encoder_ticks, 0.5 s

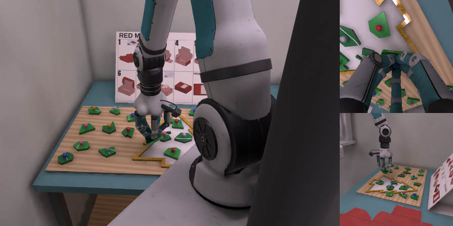R joints 28 21 131 0 28 -59, 402 -182 872, 0 0 -100, 85 52 0, 10, tips 0 -12 147, 12 -4 147, 8 10 147, -8 11 147, -12 -4 147. Torso joints 678. Base. Camera -73 354 1412, 51 -67 -55, -80 -60 0
2367,2283,3541,2045,2366,1375,10,0,-12,147,12,-4,147,8,10,147,-8,11,147,-12,-4,147,678,0,0,2048

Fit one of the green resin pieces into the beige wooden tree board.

2356,2300,3550,2050,2339,1848,0,0,-8,145,7,-2,144,4,5,144,-4,5,144,-6,-2,144,678,0,0,2048
